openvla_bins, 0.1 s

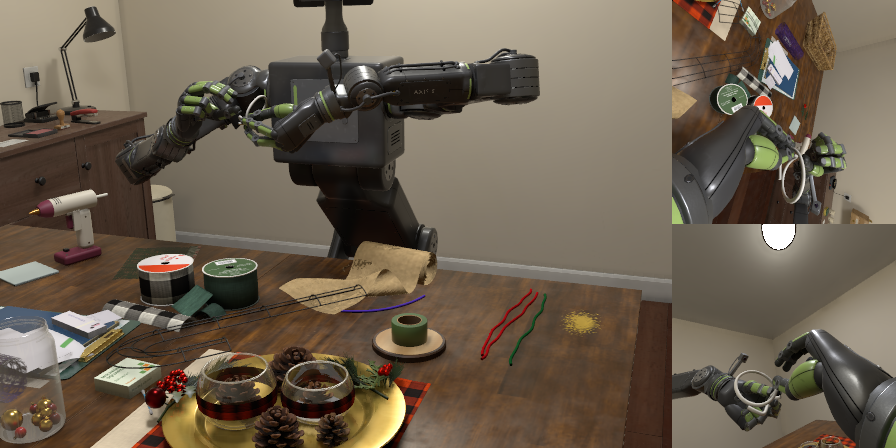R -197 -226 1527, 87 12 -48, -28 -69 -67, 13, tips 15 33 124, 24 60 125, 6 61 125, -10 40 66, -21 39 60. L -161 -189 1516, -86 -12 49, 35 -85 40, 0, tips 15 -38 125, 24 -49 125, 6 -51 126, -10 -43 56, -22 -42 51. Camera 580, -3 -96 -29

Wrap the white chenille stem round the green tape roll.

128 128 128 128 128 128 34 128 128 128 128 128 128 128 128 128 128 128 128 128 128 128 128 128 128 128 128 128 0 128 128 128 128 128 128 128 128 128 128 128 128 128 128 128
